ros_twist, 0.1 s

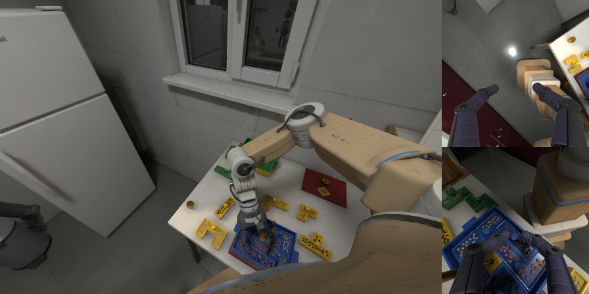R 159 -207 893, -66 6 -75, 21 97 -10, 19, tips 0 -18 146, 0 18 147. L 340 264 1166, 0 0 -100, 0 -100 0, 59, tips 0 38 146, 0 -38 146. Base. Head -26 43. Camera 91 -37 1477, 66 -32 -68, -44 -90 0

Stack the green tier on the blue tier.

right_twist: {linear: {x: 0.173, y: -0.032, z: 0.017}, angular: {x: -0.24, y: -0.13, z: 0.00}}
right_gripper: {position: 0.019}
right_thumb: {thumb_x: 0.000, thumb_y: 0.000, thumb_z: 0.000}
right_index: {index_x: 0.000, index_y: 0.000, index_z: 0.000}
left_twist: {linear: {x: 0.002, y: 0.006, z: -0.002}, angular: {x: 0.00, y: 0.00, z: 0.00}}
left_gripper: {position: 0.060}
left_thumb: {thumb_x: 0.000, thumb_y: 0.000, thumb_z: 0.000}
left_index: {index_x: 0.000, index_y: 0.000, index_z: 0.000}
cmd_vel: {linear: {x: 0.000, y: 0.000}, angular: {z: 0.00}}
head: {pan: 0.00, tilt: 0.00}
